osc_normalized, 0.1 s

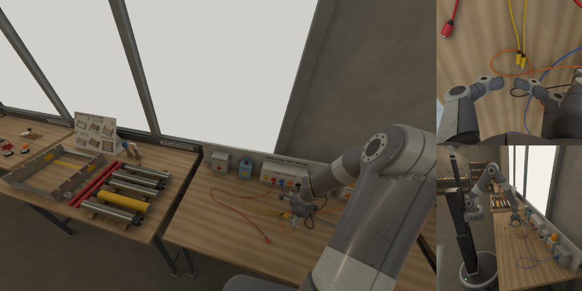R 510 -114 83, 7 -2 -100, 98 -21 8, 17, tips 0 -21 158, 30 125 157, 0 19 160, -30 122 159. Base. Camera 23 175 898, 75 17 -64, 22 -98 0

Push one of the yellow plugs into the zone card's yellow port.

[0.002, 0.010, -0.003, 0.000, 0.000, 0.000, 0.78, 0.000, 0.000, 0.000, 0.000, 0.000, 0.000, 0.000, 0.000, 0.000, 0.000, 0.000, 0.000, 0.000, 0.000, 0.000]
